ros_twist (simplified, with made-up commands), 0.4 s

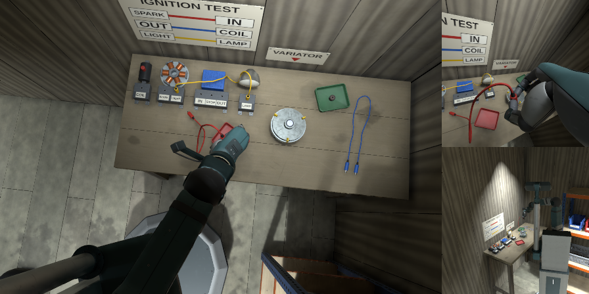R 373 377 384, -15 29 -95, 92 39 -3, 2, tips 18 34 106, 19 57 108, 6 45 63. Base. Camera 330 216 1222, 4 17 -98, 97 -25 -1

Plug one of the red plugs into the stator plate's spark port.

twist: {linear: {x: -0.006, y: 0.047, z: -0.209}, angular: {x: 0.17, y: 0.12, z: -0.20}}
gripper: {position: 0.000}
thumb: {thumb_x: 0.001, thumb_y: 0.010, thumb_z: -0.009}
index: {index_x: 0.002, index_y: -0.009, index_z: -0.009}
middle: {middle_x: 0.000, middle_y: 0.000, middle_z: 0.000}
cmd_vel: {linear: {x: 0.000, y: 0.000}, angular: {z: 0.000}}
